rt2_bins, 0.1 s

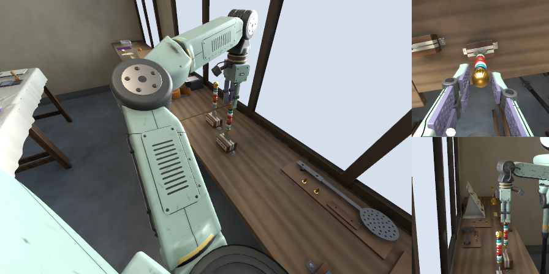R 742 216 1035, -1 0 -100, -65 -76 0, 32. Base. Camera 228 41 1337, 64 36 -68, 49 -87 0

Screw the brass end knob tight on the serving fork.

0 128 128 128 128 128 133 229 128 128 128
